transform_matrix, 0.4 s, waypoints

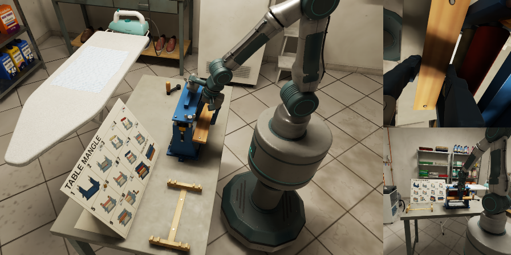R 434 98 138, 29 0 -96, 96 -1 29, 54. Base. Camera 320 943 919, 12 -70 -71, -98 -19 2
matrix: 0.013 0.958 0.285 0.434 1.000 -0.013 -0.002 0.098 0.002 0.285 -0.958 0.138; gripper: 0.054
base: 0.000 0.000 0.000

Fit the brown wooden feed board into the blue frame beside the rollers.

matrix: 0.014 0.957 0.289 0.433 1.000 -0.014 -0.005 0.098 0.000 0.289 -0.957 0.137; gripper: 0.069
